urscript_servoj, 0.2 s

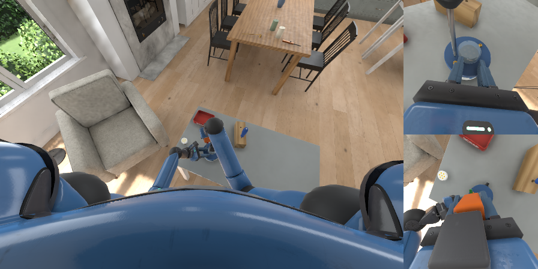R joints -31 4 116 -4 -100 11, 459 -8 249, 33 11 -94, 32 -95 0, 46. L joints -11 -9 84 60 -57 93, 412 -11 83, 27 -79 -55, -95 -32 0, 34. Torso joints 805. Base. Camera 91 3 932, 47 2 -88, 5 -100 0
servoj([-0.5359, 0.0758, 2.0217, -0.0722, -1.7499, 0.1835]) # right
rq_move(130) # right
servoj([-0.1853, -0.1529, 1.4576, 1.0403, -0.9991, 1.6242]) # left
rq_move(164) # left
set_torso([0.805])
set_base([0.000, 0.000, 0.0000])

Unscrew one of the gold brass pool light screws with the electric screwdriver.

servoj([-0.5353, 0.0773, 2.0024, -0.0708, -1.7339, 0.1847]) # right
rq_move(155) # right
servoj([-0.1970, -0.1483, 1.4314, 1.0166, -0.9829, 1.6275]) # left
set_torso([0.804])
set_base([0.000, 0.000, 0.0001])
